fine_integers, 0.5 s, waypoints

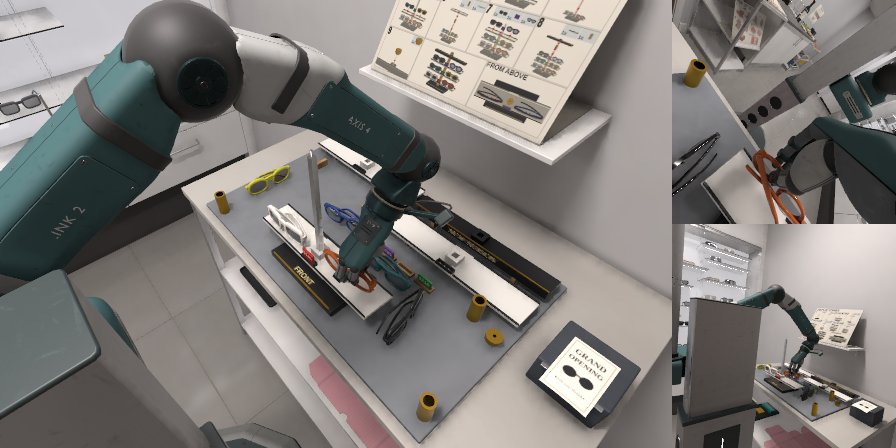R -19 -453 144, 20 -2 -98, -10 99 -4, 3, tips 16 36 125, 21 54 125, 5 54 125. Base. Camera -332 -161 712, 55 -44 -71, -65 -76 -3
-1862,-45337,14390,-1560,29384,-415,290,1562,3595,12455,2129,5401,12538,455,5370,12516,0,0,0

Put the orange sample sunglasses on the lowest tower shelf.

-1554,-45400,12010,-1599,29203,536,0,1704,4370,12247,2075,4856,12341,471,5075,12386,8,0,0
